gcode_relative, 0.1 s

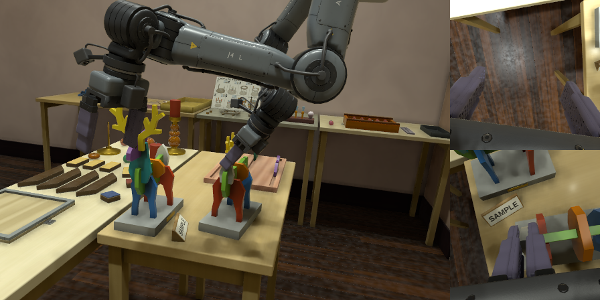R 272 74 174, 58 -8 -81, -14 -99 0, 10. L 424 400 284, 22 1 -98, -33 -94 -8, 94. Base. Camera 77 986 452, 21 -94 -25, -97 -23 6

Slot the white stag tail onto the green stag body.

T1 G91 G1 X0.0 Y0.0 Z0.0 A0.0 B0.0 C0.0 S33.6
